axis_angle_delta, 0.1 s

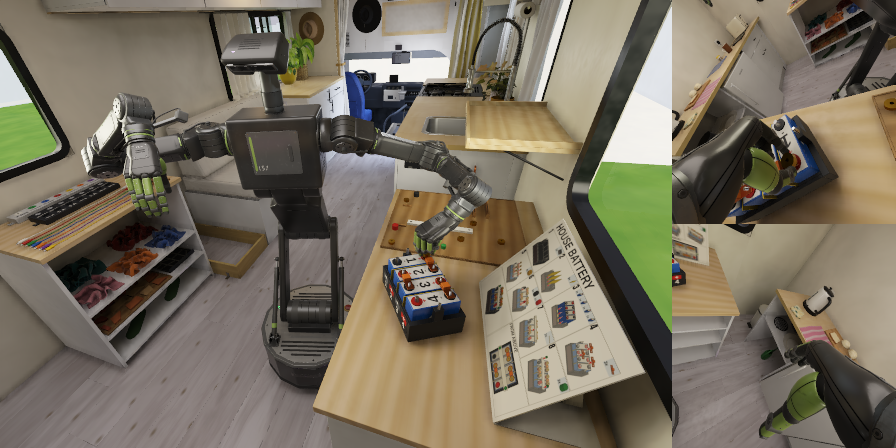R 380 -210 382, 0 -1 -100, 92 39 0, 96, tips 15 -12 123, 21 106 124, 4 106 125, -13 107 122, -28 104 102. L 287 462 133, 1 0 -100, -24 97 -1, 9, tips 15 -29 124, 16 -63 125, 7 -44 69, -10 -42 62, -21 -40 56. Base. Camera 1005 282 726, -82 -10 -56, -7 100 -7

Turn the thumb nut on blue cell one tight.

right position: 0.0 0.0 0.0; thumb: 0.0 0.0 0.0
left position: 0.0 0.0 0.0; rotation: 0.17 0.49 -0.85 0.1; gripper: 1.5; thumb: 0.0 0.5 0.0; index: -0.1 -0.5 0.0; middle: 0.0 0.0 0.0; ring: 0.0 0.0 0.0; little: 0.0 0.0 0.0
base: 0.0 0.0 0.0
